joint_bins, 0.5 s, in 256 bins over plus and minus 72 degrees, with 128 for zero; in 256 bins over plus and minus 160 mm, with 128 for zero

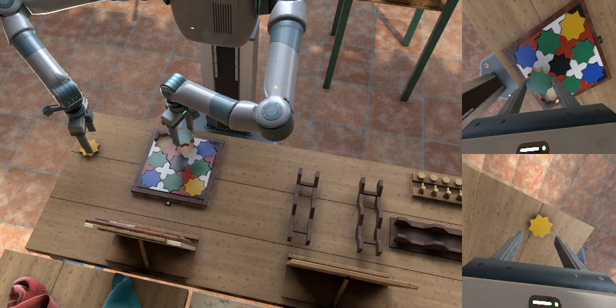R joints 92 65 -116 118 -101 68 -51, 485 -378 71, 0 1 -100, -96 -28 0, 85. L joints 82 10 -100 119 -103 84 -2, 409 -46 99, 0 1 -100, 92 -38 0, 69. Torso joints 735. Base. Camera 1257 333 1429, -51 -12 -85, -22 97 -1

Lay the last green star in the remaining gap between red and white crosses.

125 128 128 125 126 126 129 169 125 127 125 125 125 127 128 117 128 128 128 128
